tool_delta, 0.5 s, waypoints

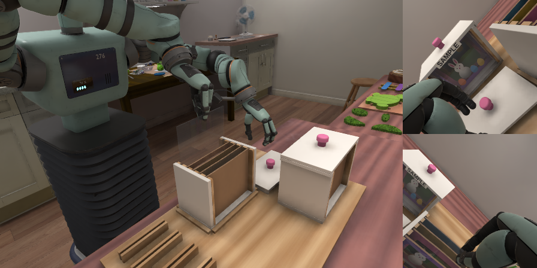R -12 196 505, 2 100 -6, 64 -6 -77, 0, tips 13 34 105, 14 45 106, 5 37 57. L 140 330 632, 0 100 0, -72 0 69, 38, tips 13 -14 104, 18 -64 105, 4 -65 105. Base. Camera 1207, -3 43 90, 100 7 0

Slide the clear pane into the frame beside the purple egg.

R502495575501501500501t501506498i501494498m500500501 L500500500500500500501t500500500i500500500m500499500 B500500501
